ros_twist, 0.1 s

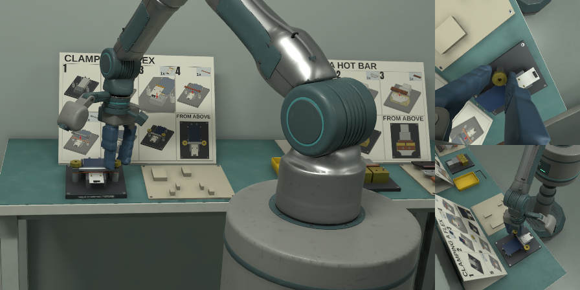R 580 309 62, -5 7 -100, -58 81 9, 32. Camera -1053 498 727, 90 -25 -34, -24 -97 7

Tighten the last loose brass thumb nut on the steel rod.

twist: {linear: {x: -0.016, y: -0.028, z: -0.001}, angular: {x: 0.01, y: -0.01, z: 2.21}}
gripper: {position: 0.032}
